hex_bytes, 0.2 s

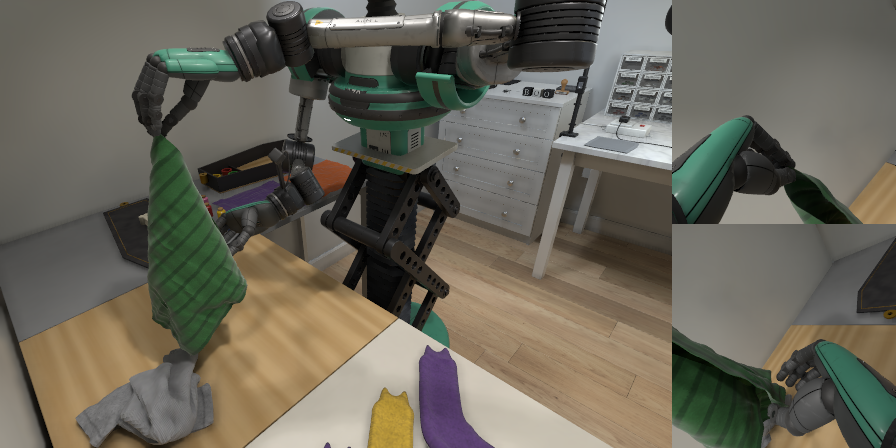R -235 395 605, -30 32 -90, -93 13 36, 30, tips 15 24 124, 21 69 125, 4 69 125, -13 69 122, -28 72 109. L -254 135 532, -54 82 -19, 77 58 28, 0, tips 14 -39 126, 20 -51 126, 5 -50 125, -13 -47 122, -28 -49 109. Base. Camera 1330, -2 50 87, 100 5 0

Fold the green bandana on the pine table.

800808809800800800B0A800800800800800800800800800800800800800800800800800800800800800FF2800800800800800800800800800800800800800800800800800800
